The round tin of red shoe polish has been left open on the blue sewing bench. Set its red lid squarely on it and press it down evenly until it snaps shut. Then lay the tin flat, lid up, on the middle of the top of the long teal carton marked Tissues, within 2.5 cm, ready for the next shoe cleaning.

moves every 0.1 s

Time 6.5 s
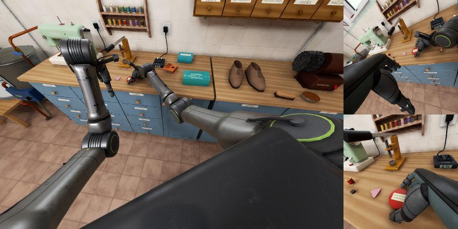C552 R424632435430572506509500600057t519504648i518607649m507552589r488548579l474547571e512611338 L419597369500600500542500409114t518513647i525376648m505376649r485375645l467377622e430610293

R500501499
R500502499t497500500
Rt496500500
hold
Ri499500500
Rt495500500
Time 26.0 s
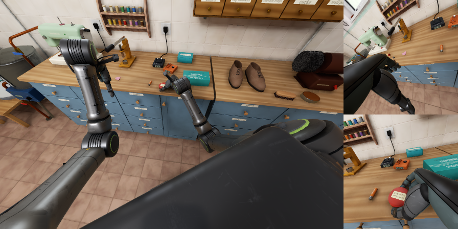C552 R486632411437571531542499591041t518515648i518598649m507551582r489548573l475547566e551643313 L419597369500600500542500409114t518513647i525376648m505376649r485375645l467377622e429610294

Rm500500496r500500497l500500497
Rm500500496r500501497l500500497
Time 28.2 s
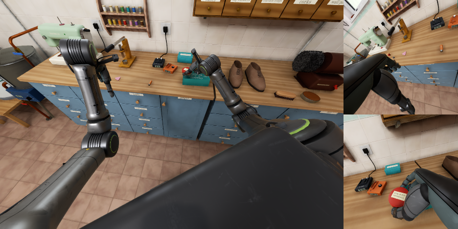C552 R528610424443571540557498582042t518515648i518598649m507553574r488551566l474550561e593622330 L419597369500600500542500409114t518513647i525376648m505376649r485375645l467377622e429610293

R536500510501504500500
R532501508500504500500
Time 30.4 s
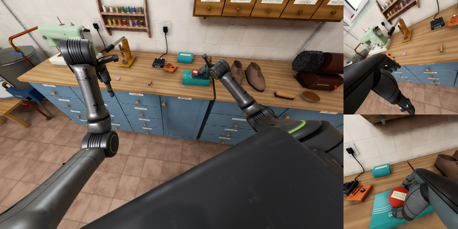C552 R544618429445571543560498580042t518516648i518598649m507553574r488551566l474550561e608617324 L419597369500600500542500409114t518513647i525376648m505376649r485375645l467377622e429610294

hold
hold
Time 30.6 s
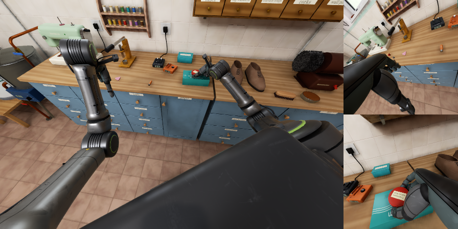C552 R544618429445571543560498580042t519515648i518598649m507553574r488551566l474550561e608617324 L419597369500600500542500409114t518513647i525376648m505376649r485375645l467377622e429610294

Rt500510499i501489499
R499498498t500503500i500496500
Rt500499500i500501500
hold
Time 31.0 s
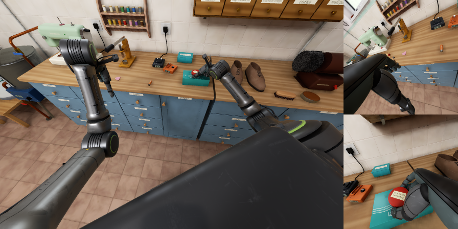C552 R544618429445571543560498580045t519514648i518600649m507553574r488551566l474550561e608617324 L419597369500600500542500409114t518513647i525376648m505376649r485375645l467377622e429610294

R500498499t500499500i500501500
R500497499
R502491497t500497500i500503500
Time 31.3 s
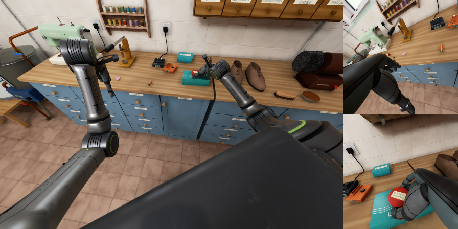C552 R544618429445571543560498580046t519513648i518601649m507553574r488551566l474550561e608617324 L419597369500600500542500409114t518513647i525376648m505376649r485375645l467377622e429610293

R505484495t500491500i500506500m500499504r500498503l501498502
R510474491t499488500i500509500m500499507r500499505l500499503
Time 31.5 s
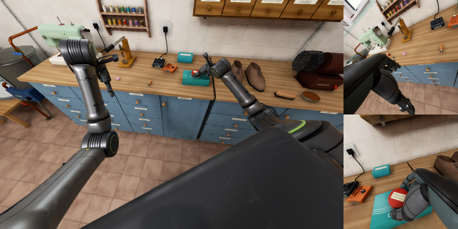C552 R545615428445571543560498580052t519508648i518605650m507553576r488550568l474549562e609616324 L419597369500600500542500409114t518513647i525376648m505376649r485375645l467377622e429610293

R514468488t499489500i500510500m500501508r500496506l501497507
R518465485i500506500m500500507r500499507l500499505
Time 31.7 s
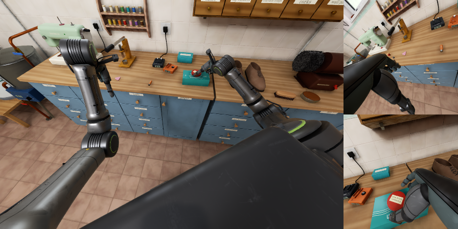C552 R547610426445571543560498580063t518501648i518611650m507553582r488548572l474547566e614611325 L419597369500600500542500409114t518513647i525376648m505376649r485375645l467377622e429610293

R520466484i500502500m500500507l500499503
R520470484m500499505r500500505l500500502
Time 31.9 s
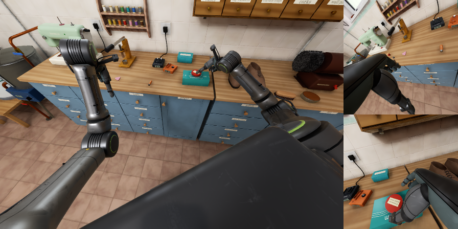C552 R551604423445571543560498580064t518500648i518612650m507552586r488548575l474547567e620605325 L419597369500600500542500409114t518513647i525376648m505376649r485375645l467377622e428610293

R518474485l501500502
R515479487m500500502
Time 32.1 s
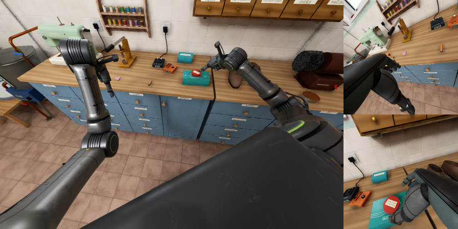C552 R554600421445571543560498580064t518500648i518612650m507552587r488548578l474547569e626598324 L418597369500600500542500409114t518513647i525376648m505376649r485375645l467377622e428610293

R512483489r500500501l501500502
R507489492
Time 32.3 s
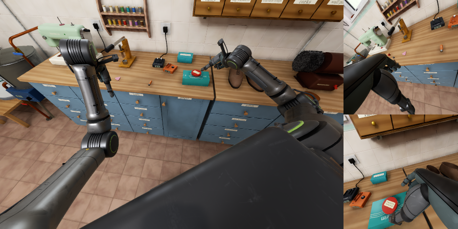C552 R556597419445571543560498580064t518500648i518612650m507552588r488548578l475547570e630593323 L418597369500600500542500409114t518513647i525376648m505376649r485375645l467377622e428610294

hold
Rl500499501
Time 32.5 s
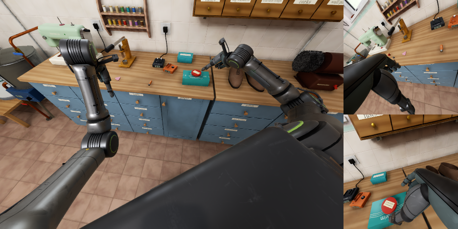C552 R556597419445571543560498580064t518500648i518612650m507552589r488548578l475547570e632590322 L418597369500600500542500409114t518513647i525376648m505376649r485375645l467377622e428610294

hold
hold
